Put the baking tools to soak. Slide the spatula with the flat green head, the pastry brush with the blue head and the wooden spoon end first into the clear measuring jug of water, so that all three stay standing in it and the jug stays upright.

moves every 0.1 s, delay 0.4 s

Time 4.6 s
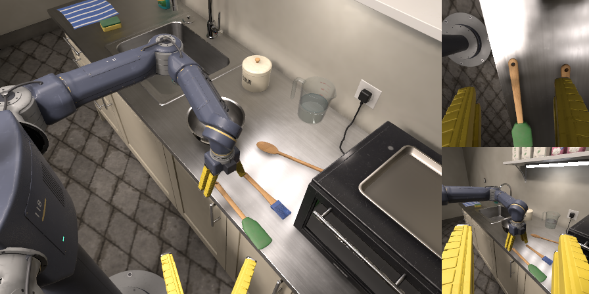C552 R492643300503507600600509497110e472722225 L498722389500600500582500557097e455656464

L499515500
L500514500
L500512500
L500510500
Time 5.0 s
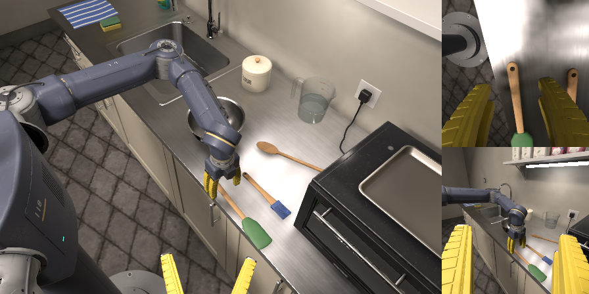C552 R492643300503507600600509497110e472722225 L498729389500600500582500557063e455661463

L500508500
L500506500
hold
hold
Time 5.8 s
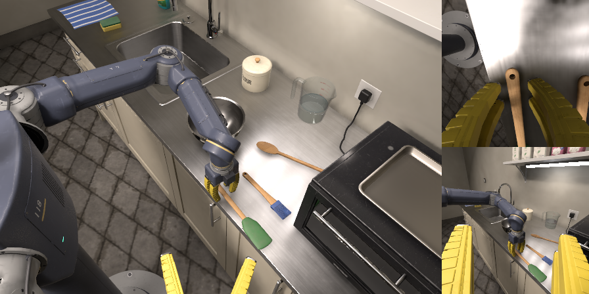C552 R492643300503507600600509497110e472722225 L498735389501600500582500557038e454666463

L500502499500500500473
hold
hold
L500500500
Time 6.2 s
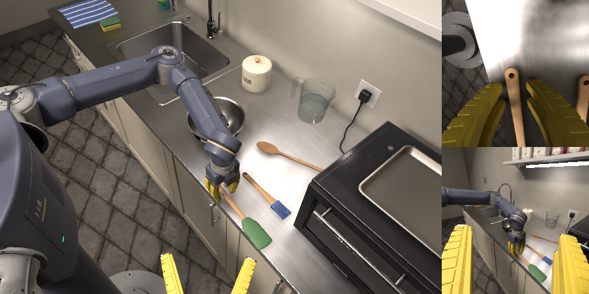C552 R492643300503507600600509497110e472722226 L499735389500600500583500556031e455665462

hold
hold
L501486500501501499500
L502470501501503498500
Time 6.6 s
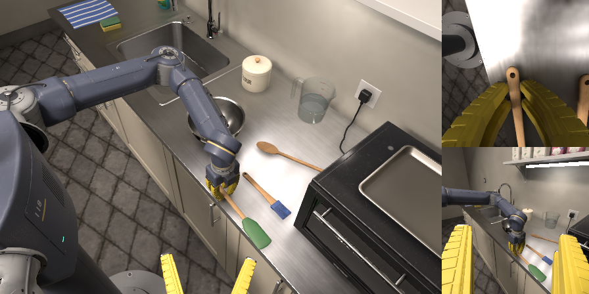C552 R492643300503507600600509497110e472722225 L499736389500600500583500556015e455666462

L504459503503507494500
L505456506505512491500
L508455508506514490500
L511456510507514490500
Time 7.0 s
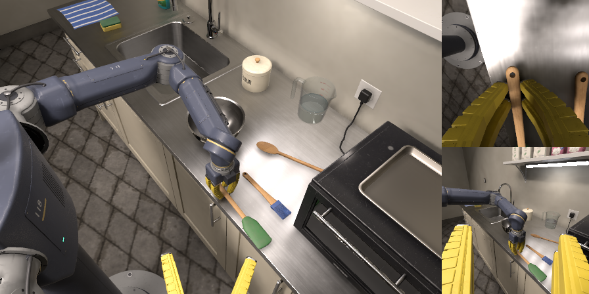C552 R492643300503507600600509497110e472722225 L499732389501600501583499555015e455664462

L513458511508514490500e497458503
L514458513508514490500
L516460515508513491500
L518462517509513491500
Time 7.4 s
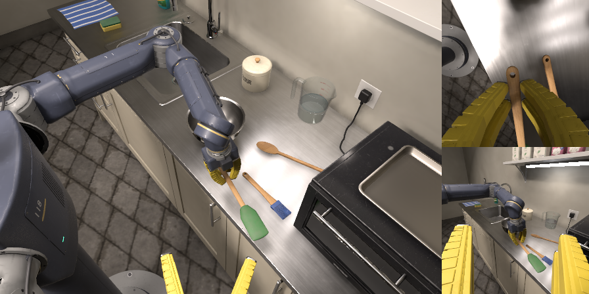C552 R492643300503507600600509497110e472722225 L502713392515599507590484539015e455650464

L520463519509513491500
L521463520510514491500
L523465522510514491500
L525466523510513491500
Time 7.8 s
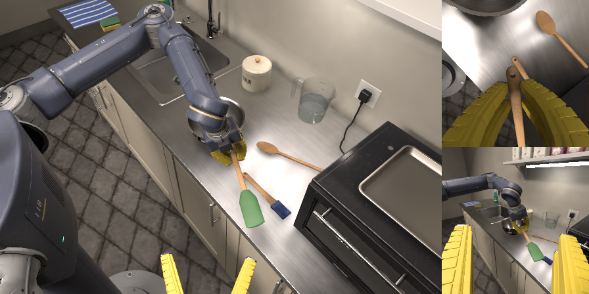C552 R492643300503507600600509497110e472722225 L508696397531594514593467517015e453633466

L525468524510513491500
L526469525511513491500e485483507
L528470527511513491500e485486507
L529471527511513492500
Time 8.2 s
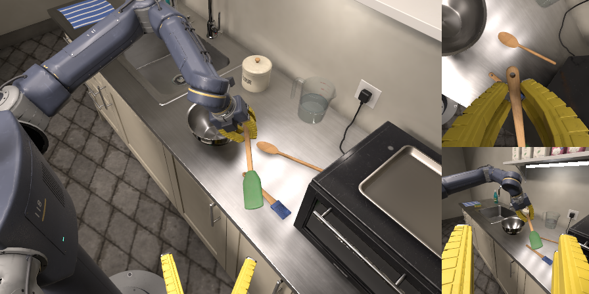C552 R492643300503507600600509497110e472722225 L518680406546587519589455492015e448621468

L529473528511512492500
L530474529512512491500
L531476529512513491500
L531478530512513491500
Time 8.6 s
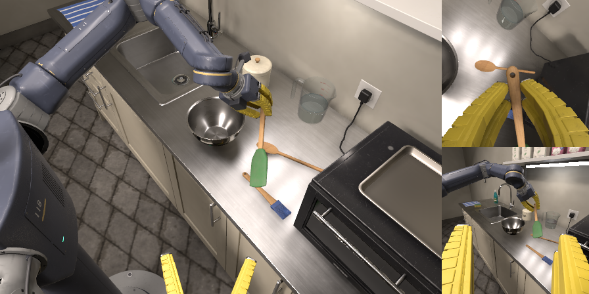C552 R492643300503507600600509497110e472722225 L530667417560577522579448468015e442614471

L531480530512512491500e492504508
L531481530512512491500e493505506
L532482530512512491500
L531484530512511491500
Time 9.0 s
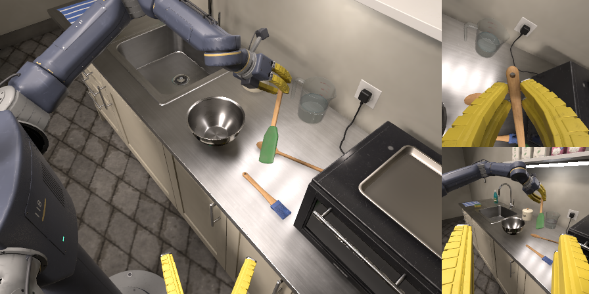C552 R492643300503507600600509497110e472722225 L543656430573565522564447445015e437614475

L531485529512511491500
L530487529513511491500e500512504
L529489529513510490500e501512503
L529490528513510490500e503514502
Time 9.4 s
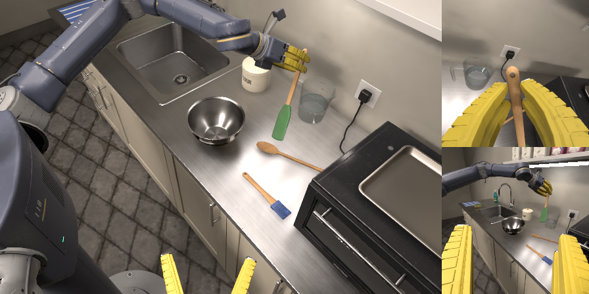C552 R492643300503507600600509497110e472722225 L556648443583552519547452425015e435616477

L529492526513510490500e506515500
L528493526513510490500
L526495525513509490500
L526496524513509489500
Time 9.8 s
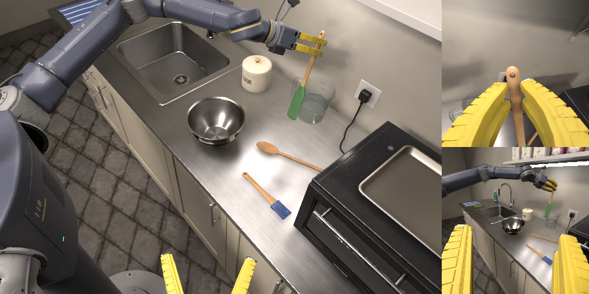C552 R492643300503507600600509497110e472722225 L569642455592537514528464411015e435620479

L525497522513508489500
L523499521513508489500
L519500518511506490500
L515501514509505491500
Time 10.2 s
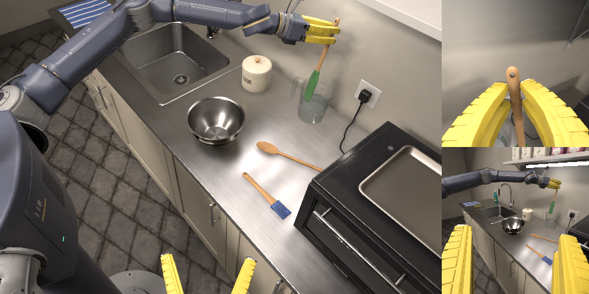C552 R492643300503507600600509497110e472722225 L581639466598521507511480403015e438626478

L509501507505502495500
hold
L500500500
hold
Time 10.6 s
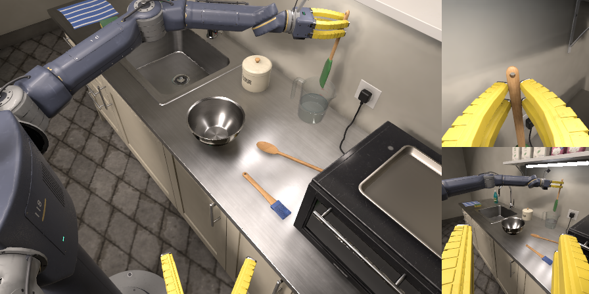C552 R492643300503507600600509497110e472722225 L590638474600506499499497400015e444633474

hold
hold
L500513501
L501527501499501500500
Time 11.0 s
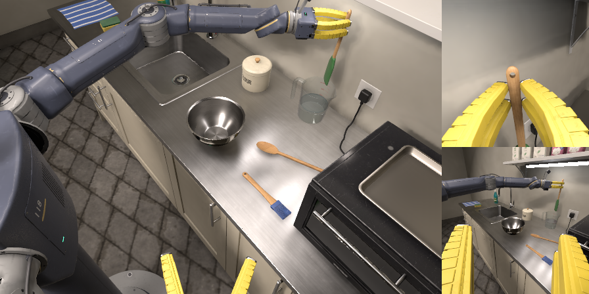C552 R492643300503507600600509497110e472722225 L592638476600503498498500400015e446636473

L503539502499501501500
L506544501499500502500
L509546500500500504500
L511546500500500505500
L511541499500500506500
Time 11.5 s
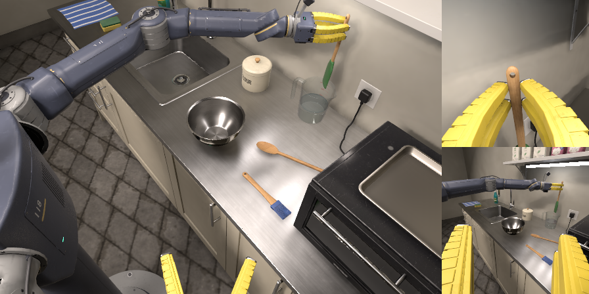C552 R492643300503507600600509497110e472722225 L592644476600503497497499400015e447641473

L511536499500500506500
L510529500500500505500
L509524500501499505500
L507518501501499504500
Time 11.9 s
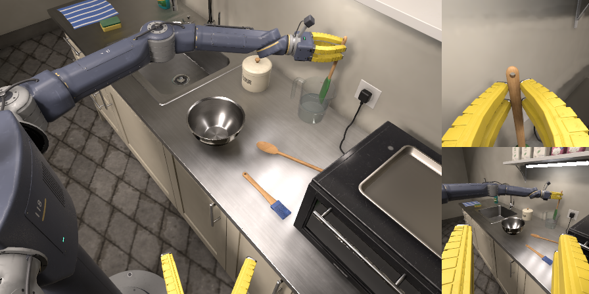C552 R492643300503507600600509497110e472722225 L595663476600508497497499400015e451649469

L506512500500500503522
L503506500
hold
L500500500
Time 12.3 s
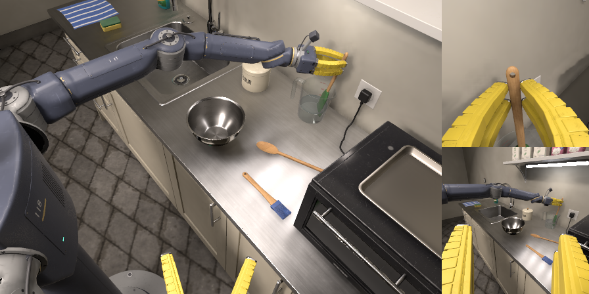C552 R492643300503507600600509497110e472722225 L600677476599516497497499400015e458650461

hold
hold
hold
hold
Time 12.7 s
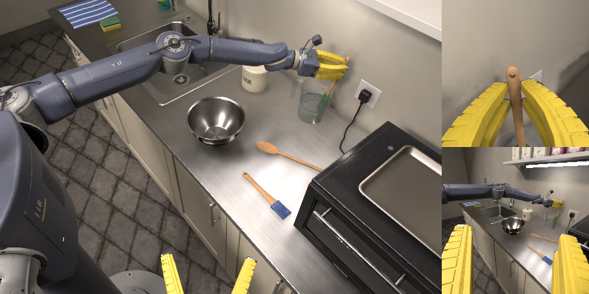C552 R492643300503507600600509497110e472722225 L601680476598518496497499400016e461650457

hold
L486500499500499501500
L472498497499499502500
L467495497494496504500
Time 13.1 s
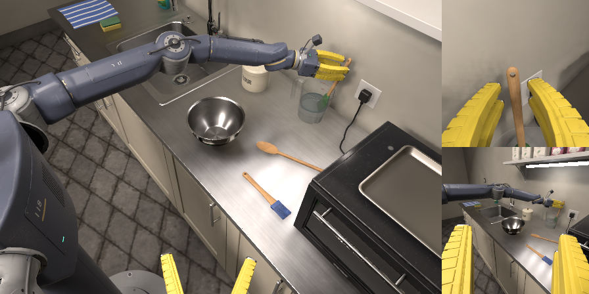C552 R492643300503507600600509497110e472722225 L601680476598518497497499400038e461650457

L471497493489494508500
L474499489487492510500
L474500490487491510500
L475502488487490509500
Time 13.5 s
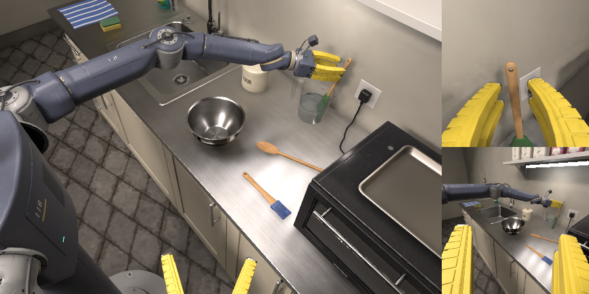C552 R492643300503507600600509497110e472722225 L596680475598520498498498400038e454650466

L477501486487489509500
L476502485487489509500
L477503484487489509500
L477504483487489509500
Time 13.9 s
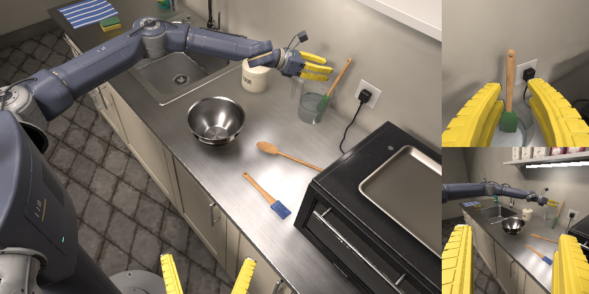C552 R492643300503507600600509497110e472722225 L584679472595532505511482402038e443649476

L478504482487488509500e498487501
L478505480487487509500
L478506479488487508500
L478507478488487508500
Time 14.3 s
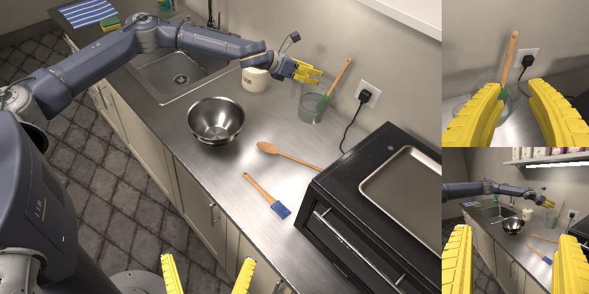C552 R492643300503507600600509497110e472722225 L574680466588545512530466411038e438647480

L479508477488487508500
L480508476488487508500
L480508476488487507500
L480509476488486507500e508492494
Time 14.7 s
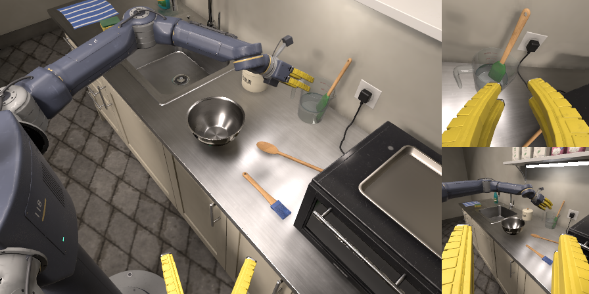C552 R492643300503507600600509497110e472722225 L564681458580558518549456425038e437643480

L480511475488486508500
L481512474488486508500
L481512474488486508500
L482513475489486507500
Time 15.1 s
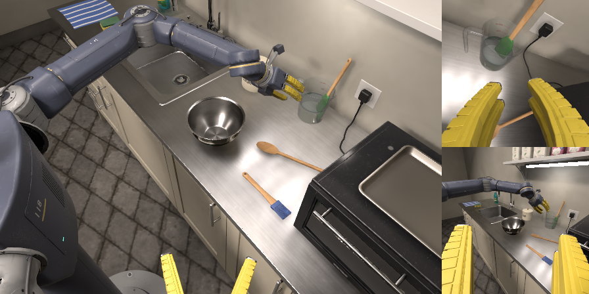C552 R492643300503507600600509497110e472722225 L555685448569569521567450445038e439641479

L482514475489486507500
L483515476490486508500
L484515476490485508500
L485516476490485508500
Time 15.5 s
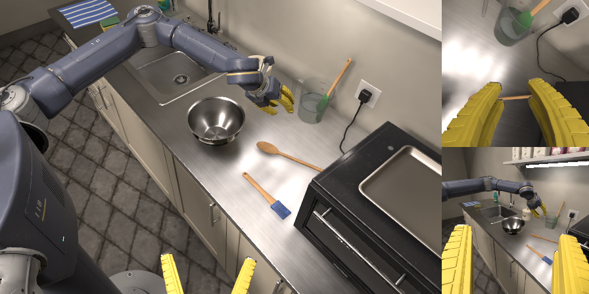C552 R492643300503507600600509497110e472722225 L546689437557579521581450469038e443640476

L484517477490486508500
L485517478490486508500
L486518479491486508500
L487519480491485508500
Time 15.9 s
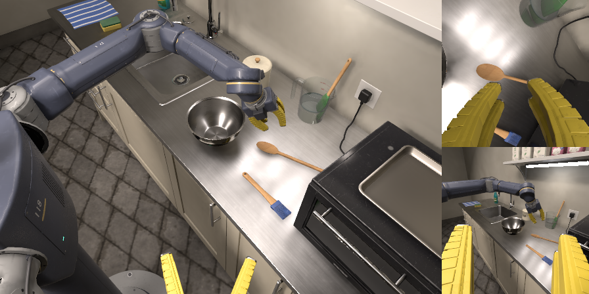C552 R492643300503507600600509497110e472722225 L539695427544588519590456495038e448641472

L487520480491485509500
L488520482492485509500
L489521483492486509500
L490522485493486510500
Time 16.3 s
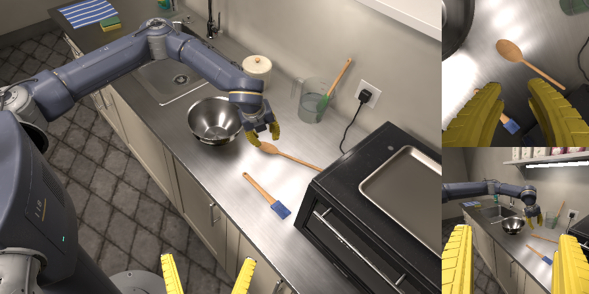C552 R492643300503507600600509497110e472722225 L532703417530594514593468520038e452646468

L490523486493486510500
L490526486494487508500
L490530487496490506500
L493528490498495504500
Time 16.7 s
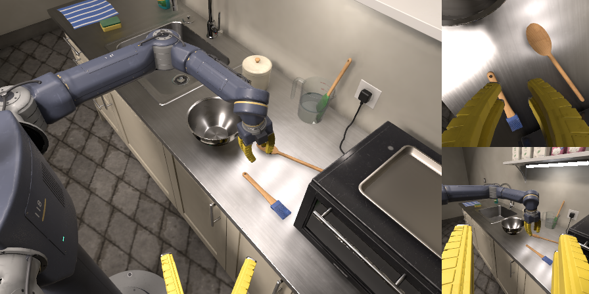C552 R492643300503507600600509497110e472722225 L527712410515599507589484543038e455653464

L495522493
L497512497
hold
hold
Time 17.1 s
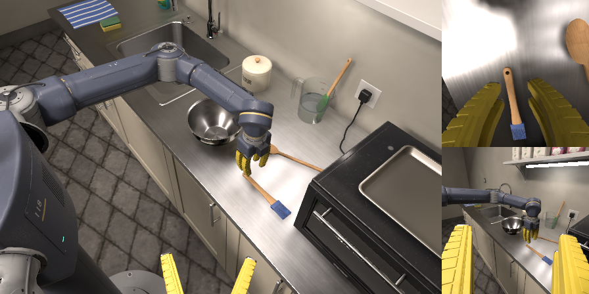C552 R492643300503507600600509497110e472722225 L522723404501600500580499560038e457662461

hold
L500504501500499500500
L500508502
L500513501
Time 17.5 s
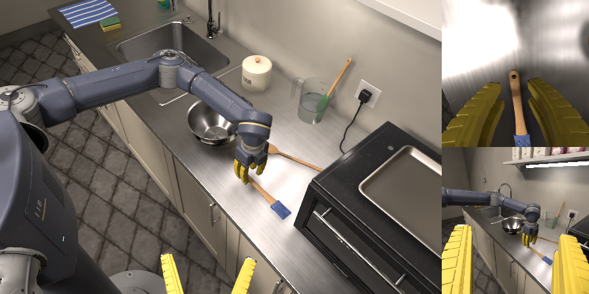C552 R492643300503507600600509497110e472722225 L521729402500600500579500561038e457667460

L500515501500500500470
L500512500
L500507500
hold
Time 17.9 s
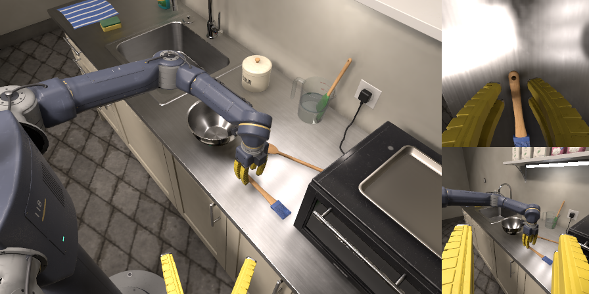C552 R492643300503507600600509497110e472722225 L521730402500600500579500562038e457668460

L500501500
hold
L500501500
hold
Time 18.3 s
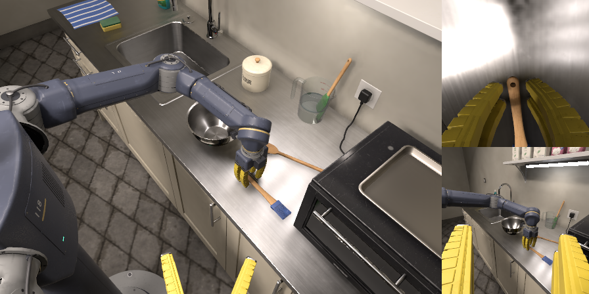C552 R492643300503507600600509497110e472722225 L521735402500600499579500562027e456671459

hold
L501486501501502499500
L501471501501504497500
L503462503500509493500
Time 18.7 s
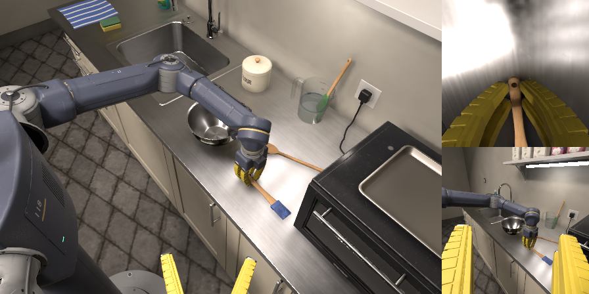C552 R492643300503507600600509497110e472722225 L521735402500600499579500562014e456671459

L505461505500514491500
L507461507501516490500e492474514
L507462508502515489500e490475514
L508464509502515489500e489479514
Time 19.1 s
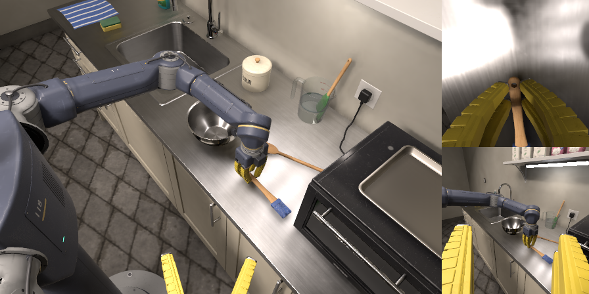C552 R492643300503507600600509497110e472722225 L521730402502600500580498559014e456667460

L510466511503515489500e489482513
L512467513504515489500e489482512
L512468514504515488500
L513469515504515488500
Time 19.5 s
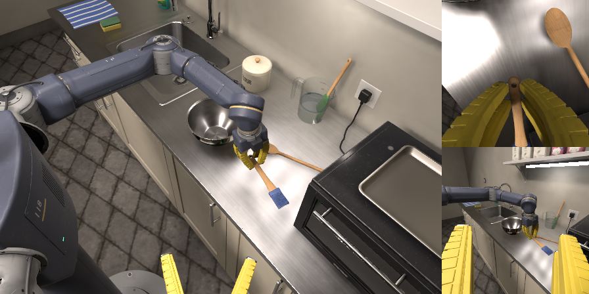C552 R492643300503507600600509497110e472722225 L524713405517599500590484540014e453656466

L514469517505515489500
L515471518507515489500
L516472518507514488500
L517473520507513488500
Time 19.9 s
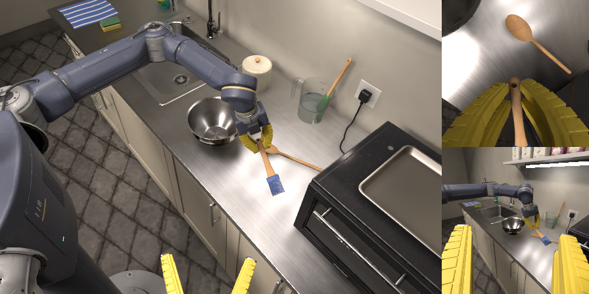C552 R492643300503507600600509497110e472722225 L528699410533594499593468518014e448649472

L517474521508513489500
L518475521509513489500
L518476522509513488500
L519478523509512488500
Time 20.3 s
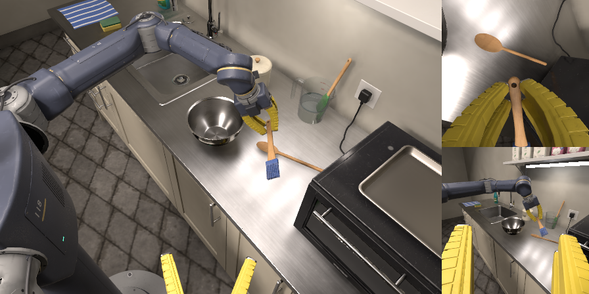C552 R492643300503507600600509497110e472722225 L535686418548588499587452494014e443644476

L519479524510512488500
L519480523510511488500
L519481524511511488500
L520482525512510488500e492499505
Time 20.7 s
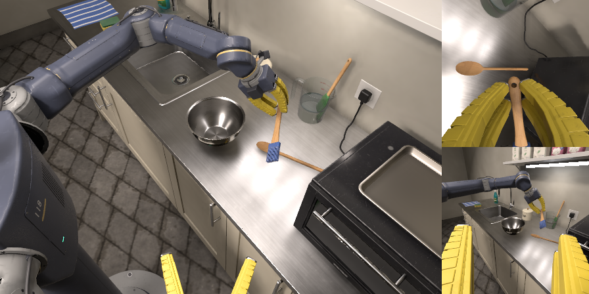C552 R492643300503507600600509497110e472722225 L543675427562579498575441471014e438641480

L520483524512510488500
L520484524512510488500
L520485525512509488500
L520486525513508488500
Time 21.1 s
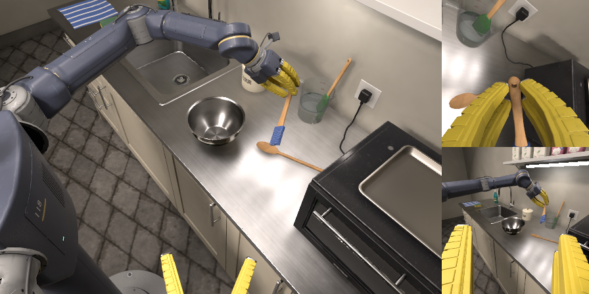C552 R492643300503507600600509497110e472722225 L551666437574567498557436450014e435641482

L520487525513508488500
L520488525514507488500
L520489525514506488500
L520491523514506488500
